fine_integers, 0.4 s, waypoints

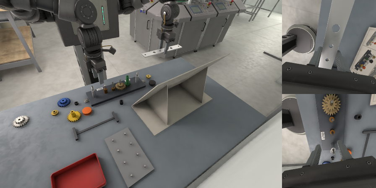R 465 -95 959, 0 0 -100, 99 16 0, 48. L 428 327 997, 0 0 -100, 100 0 0, 39. Base. Camera 1010 -214 1401, -57 40 -71, 52 85 6
46490,-9452,95922,20379,23850,-6,4784,42773,32725,99714,22239,22181,49,3929,0,0,0

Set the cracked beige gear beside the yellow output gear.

47874,772,95050,19239,24797,64,4785,42741,32706,99790,22245,22194,50,2887,23,0,3
